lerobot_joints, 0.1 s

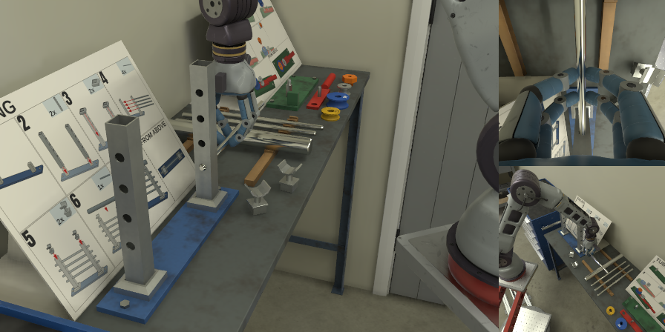R joints 62 30 108 0 42 157, 530 -465 95, 0 0 -100, -78 63 0, 6, tips 18 -11 146, 18 11 146, -18 11 146, -18 -11 145. Torso joints 419. Base. Camera 819 445 539, -30 -83 -47, -94 34 0
{"j1.pos": 61.6, "j2.pos": 29.8, "j3.pos": 107.8, "j4.pos": 0.1, "j5.pos": 42.2, "j6.pos": 157.1, "grip.pos": 5, "thumb_x.pos": 18.0, "thumb_y.pos": -11.0, "thumb_z.pos": 146.0, "index_x.pos": 18.4, "index_y.pos": 11.0, "index_z.pos": 146.0, "middle_x.pos": -18.4, "middle_y.pos": 10.7, "middle_z.pos": 145.7, "ring_x.pos": -18.4, "ring_y.pos": -11.3, "ring_z.pos": 145.4, "t1.pos": 419.3, "forward.pos": 0.0, "left.pos": 0.0, "turn_left.pos": 0.0}

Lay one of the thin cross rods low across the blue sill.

{"j1.pos": 57.8, "j2.pos": 28.3, "j3.pos": 110.3, "j4.pos": 0.2, "j5.pos": 41.2, "j6.pos": 160.8, "grip.pos": 0, "thumb_x.pos": 18.0, "thumb_y.pos": 5.6, "thumb_z.pos": 137.7, "index_x.pos": 18.4, "index_y.pos": -12.1, "index_z.pos": 133.8, "middle_x.pos": -18.4, "middle_y.pos": -12.1, "middle_z.pos": 133.7, "ring_x.pos": -18.4, "ring_y.pos": 11.0, "ring_z.pos": 134.9, "t1.pos": 419.3, "forward.pos": 0.1, "left.pos": 0.1, "turn_left.pos": 0.0}
